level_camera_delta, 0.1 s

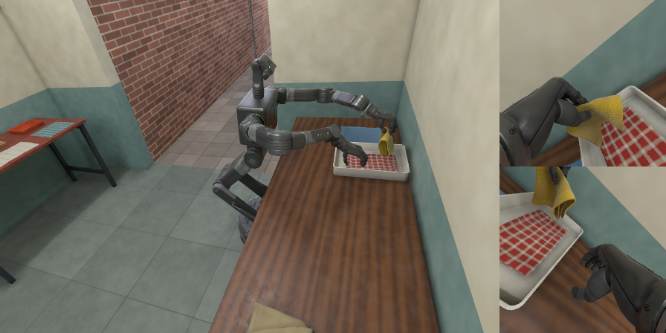R 417 845 1117, 10 100 2, 98 -9 -18, 53, tips 15 13 124, 21 81 126, 4 81 125, -13 81 121, -28 83 109. L 639 784 1263, 28 95 -17, -87 32 38, 7, tips 15 -33 126, 22 -54 127, 4 -55 126, -12 -51 121, -27 -49 110. Base. Camera 986, -8 58 81, 99 13 0

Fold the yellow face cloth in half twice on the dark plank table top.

R500500500500500500501t500500500i500500500m500499500r500499500l500500499 L496507502506500511493t501485496i499510497m500505497r500501500l500501500 B500500500
